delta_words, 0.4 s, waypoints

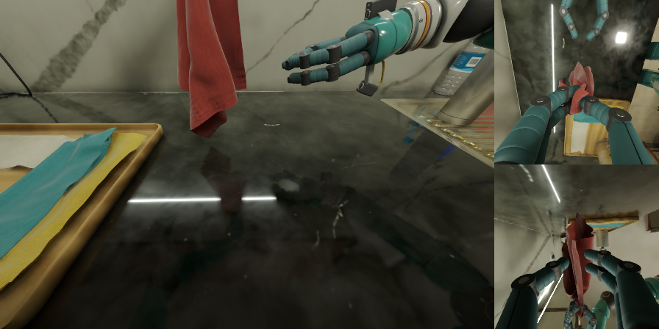R 76 60 303, -96 29 -1, 1 0 -100, 22, tips 0 -20 145, 12 20 146, -12 20 146. L -41 -93 307, 1 100 0, 4 0 -100, 0, tips 0 7 144, 12 -2 147, -12 -3 146. Base. Head 0 42. Camera 1053, 0 67 74, 100 0 0

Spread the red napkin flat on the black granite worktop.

R left 31 down 4 near 1 cw 1 tipleft 2 close 2t500499500i500499500m500498500 L right 0t500481489i500516491m500515492 B500500500
